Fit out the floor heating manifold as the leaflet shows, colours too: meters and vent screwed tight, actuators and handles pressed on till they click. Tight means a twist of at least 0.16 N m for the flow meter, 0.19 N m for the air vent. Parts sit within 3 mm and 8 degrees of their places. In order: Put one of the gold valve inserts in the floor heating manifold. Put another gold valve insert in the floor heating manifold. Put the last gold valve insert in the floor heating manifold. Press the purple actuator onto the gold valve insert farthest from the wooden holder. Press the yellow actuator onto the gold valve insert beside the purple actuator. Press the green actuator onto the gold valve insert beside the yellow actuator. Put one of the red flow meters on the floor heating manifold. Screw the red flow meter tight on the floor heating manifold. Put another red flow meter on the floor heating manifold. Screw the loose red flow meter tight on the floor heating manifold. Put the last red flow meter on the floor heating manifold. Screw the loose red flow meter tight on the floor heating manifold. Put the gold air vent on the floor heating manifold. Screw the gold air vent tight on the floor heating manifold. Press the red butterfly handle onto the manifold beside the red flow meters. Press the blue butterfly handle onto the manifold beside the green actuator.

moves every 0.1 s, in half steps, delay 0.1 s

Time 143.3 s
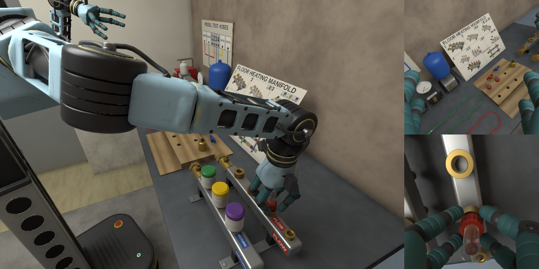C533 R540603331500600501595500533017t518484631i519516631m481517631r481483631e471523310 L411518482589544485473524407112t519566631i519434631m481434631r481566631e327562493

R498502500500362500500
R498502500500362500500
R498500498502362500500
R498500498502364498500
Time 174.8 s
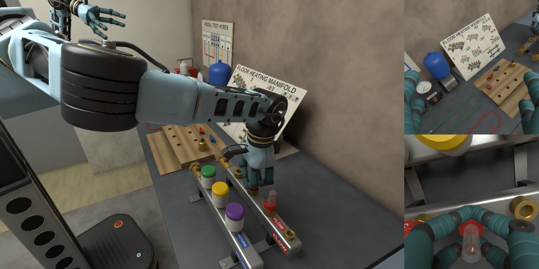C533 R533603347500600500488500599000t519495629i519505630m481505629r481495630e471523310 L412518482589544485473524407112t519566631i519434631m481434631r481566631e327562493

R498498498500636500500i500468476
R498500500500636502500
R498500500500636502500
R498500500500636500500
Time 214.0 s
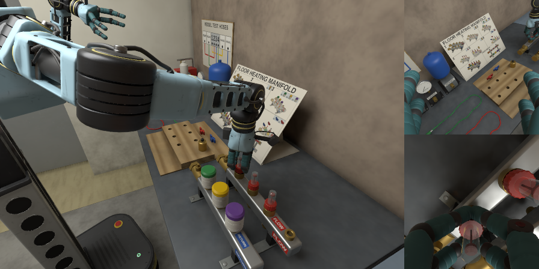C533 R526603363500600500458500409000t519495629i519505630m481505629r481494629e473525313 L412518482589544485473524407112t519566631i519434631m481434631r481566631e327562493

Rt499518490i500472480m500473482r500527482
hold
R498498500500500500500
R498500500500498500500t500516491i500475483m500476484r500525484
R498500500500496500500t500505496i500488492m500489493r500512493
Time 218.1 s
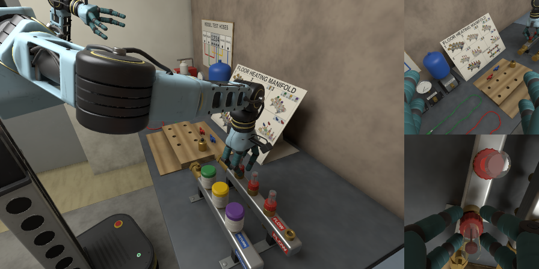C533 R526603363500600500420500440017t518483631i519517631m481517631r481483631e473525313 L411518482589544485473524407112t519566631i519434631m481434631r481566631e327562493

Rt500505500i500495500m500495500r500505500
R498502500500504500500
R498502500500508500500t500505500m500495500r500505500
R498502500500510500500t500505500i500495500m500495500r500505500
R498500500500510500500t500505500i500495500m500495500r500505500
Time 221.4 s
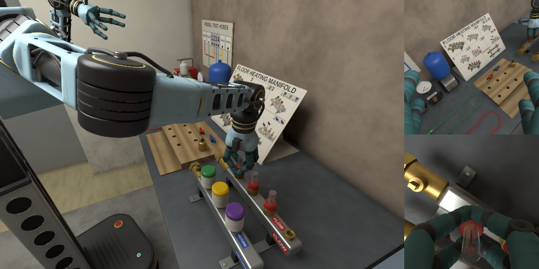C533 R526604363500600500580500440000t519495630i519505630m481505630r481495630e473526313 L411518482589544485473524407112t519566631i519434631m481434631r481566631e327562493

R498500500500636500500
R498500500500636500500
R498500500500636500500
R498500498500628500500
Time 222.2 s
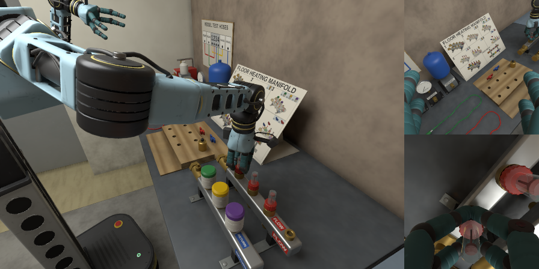C533 R526604363500600501453501412000t519495630i519505630m481505630r481495630e472526313 L411518482589544485473524407112t519566631i519434631m481434631r481566631e327562493

Rt499516491i500476485m500475484r500525484
hold
R498500500500498500500t500514492i500479487m500477486r500522486
R498500500500494500500t500504497i500491495m500490494r500510494
R498500500500492500500t499493500i500506500m500505499r500494499
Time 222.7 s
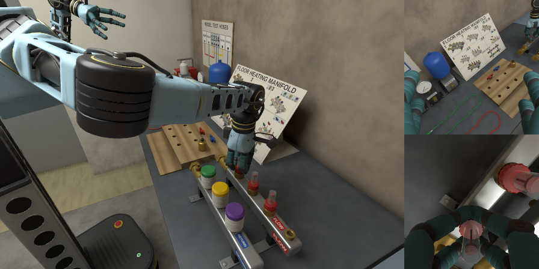C533 R526604363500600501452501412000t519494630i519505630m481505630r481495630e473527313 L411518482589544485473524407112t519566631i519434631m481434631r481566631e327562493

R498500500500490500500t499489501i500512501m500511500r500489500
R498500500500470500500i500513502m500512501r500489501
R498500498500432500500t500493501i500512502m500511501r500490501
R498500498500400500500t500498501i500505501m500504501r500495501
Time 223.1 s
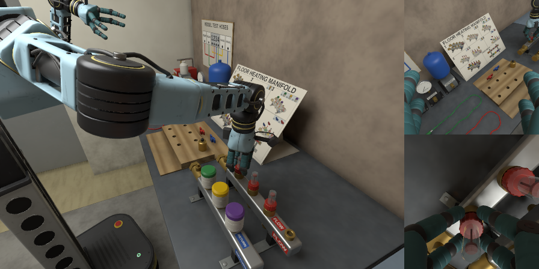C533 R526604363500600501463500407015t518484631i519515631m481515631r481485631e473527313 L411518482589544485473524407112t519566631i519434631m481434631r481566631e327562493

R498502498500382500500i500501500r500499500
R498502500500378498500t500501500i500498500m500499500r500501500
R498502500502376498500
R500500500502376500500m500499500
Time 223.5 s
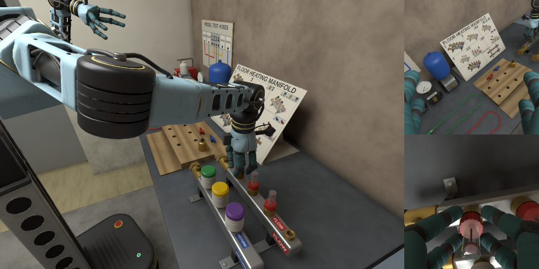C533 R526604363500600500531500405018t519483631i519517631m481518631r481483631e473527313 L411518482589544485473524407112t519566631i519434631m481434631r481566631e327562493

R500500498500376500500
R500500500500376500500
R498500500500376500500
R498500500500376500500
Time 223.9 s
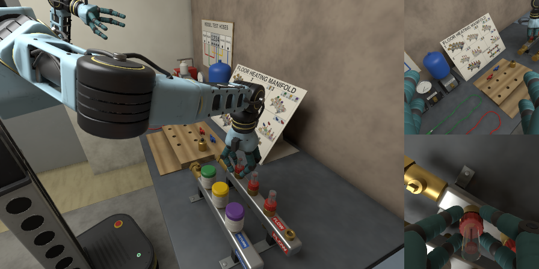C533 R526604363500600500588500452017t519484631i519516631m481517631r481483631e473527313 L411518482589544485473524407112t519566631i519434631m481434631r481566631e327562493

R498502500502376500500
R498502500502376500500
R500502498502376500500
R498500498500376500500
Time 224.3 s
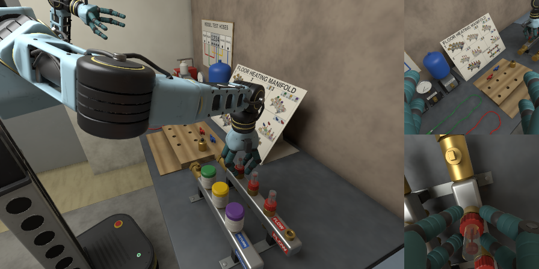C533 R526604363500600501597500525017t519484631i519516631m481517631r481483631e473527313 L411518482589544485473524407112t519566631i519434631m481434631r481566631e327562493

R498500498500376500500
R498502500500376498500
R498502500500376498500
R498502500500398500500
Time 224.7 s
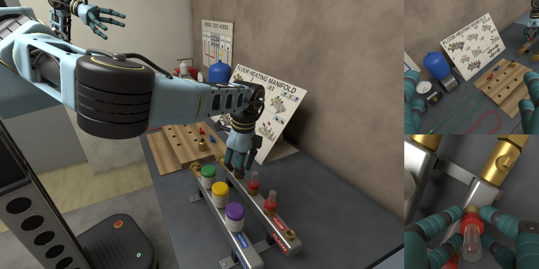C533 R526604363500600500554499584017t519484631i519516631m481517631r481483631e472527313 L411518482589544485473524407112t519566631i519434631m481434631r481566631e327562493

R498500498500438500500
hold
hold
hold
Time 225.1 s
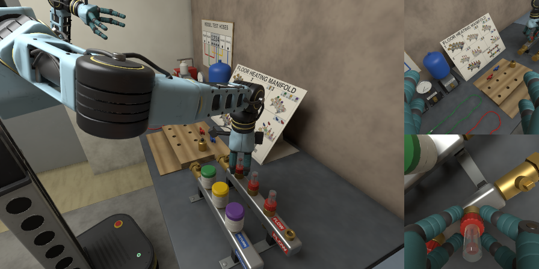C533 R526603363500600500520499598017t519484631i519516631m481517631r481483631e472527313 L411518482589544485473524407112t519566631i519434631m481434631r481566631e327562493

R500502500500500500500
hold
hold
R498500500500504500500t500505500i500495500m500495500r500505500
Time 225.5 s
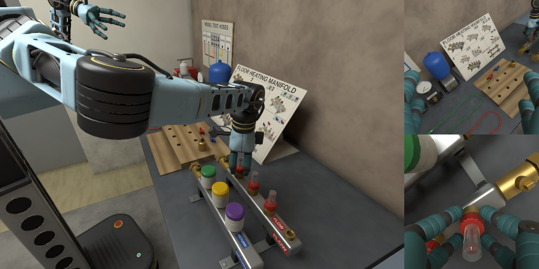C533 R526604363500600500520500598017t519484631i519516631m481517631r481483631e473527313 L411518482589544485473524407112t519566631i519434631m481434631r481566631e327562493

R498500500500506500500
R498500500500508500500t500505500i500495500m500495500
R498502498500510500500t500505500i500495500m500495500r500505500
R498502498500510500500t500505500i500495500m500495500r500505500
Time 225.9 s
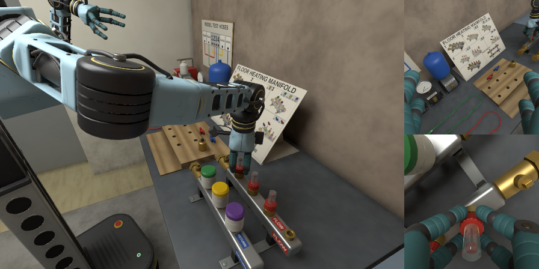C533 R526603363500600500523500597007t519489631i519512631m481512631r481488631e473527313 L411518482589544485473524407112t519566631i519434631m481434631r481566631e327562493

R498502498500510500500t500505500i500495500m500495500r500505500
R498502500500510500500t500499500i500499500m500500499r500505500
R498502500500516500500t500506497i500491496m500491496r500508496
R498502500500550500500t500515492i500478487m500477487r500521488
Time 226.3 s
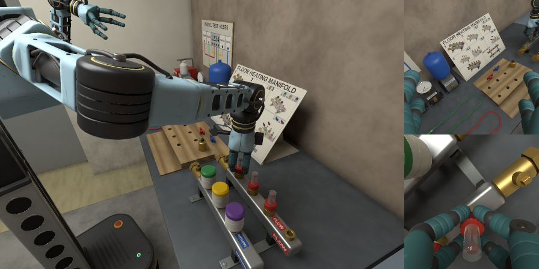C533 R526603363500600500530500596002t519491632i519509632m481510632r481491632e473527313 L411518482589544485473524407112t519566631i519434631m481434631r481566631e327562493

R498502500500588500500t500522487i500468478m500467478r500531478
R498500500500614500500t500522487i500467476m500467477r500532477
R498498498500624500500t500522486i500467475m500467476r500532476
R498498498500628500500
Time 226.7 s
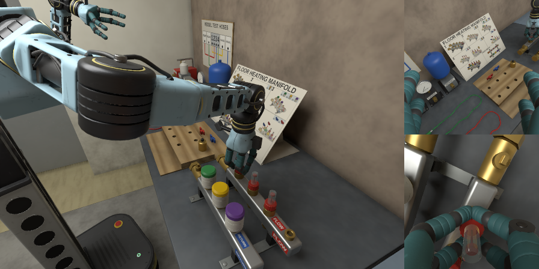C533 R526604363500600500573500569000t519496629i519506630m481505629r481495629e473527313 L412518482589544485473524407112t519566631i519434631m481434631r481566631e327562493

R498498498500630500500
R498498498500630500500
R498498500500628500500
R498498500498628500500
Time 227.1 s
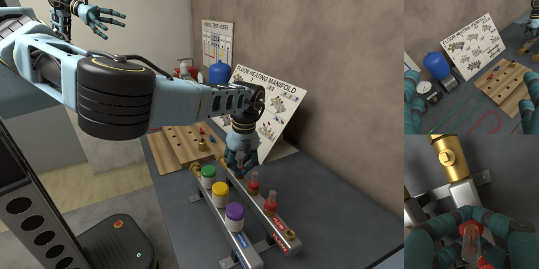C533 R526604363500600501600500498000t520496629i519506630m481505629r481495629e472527313 L412518482589544485473524407112t519566631i519434631m481434631r481566631e327562493

R498498500498628500500
R498498500500630500500
R498498500500630500500
R498498498500630500500i500468476r500530477
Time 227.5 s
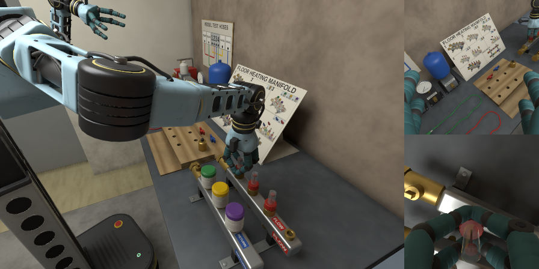C533 R526604363500600500570501429000t520495629i519504630m481506630r481496629e472528313 L412518482589544485473524407112t519566631i519434631m481434631r481566631e327562493

R498498500500622500500t499522486
R496498502500586500500e502492500
R496500502498546500500
hold
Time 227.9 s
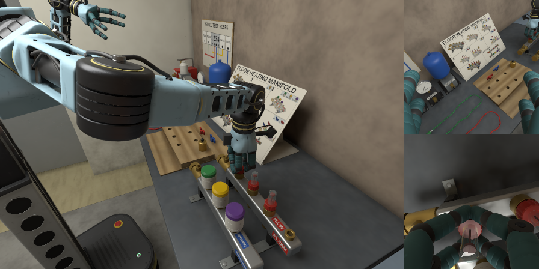C533 R526604363500600501514501401000t520495629i519504629m481506630r481497629e472527313 L411518482589544485473524407112t519566631i519434631m481434631r481566631e327562493

R498500502500506500500m500466475
hold
hold
R498500500500530500500
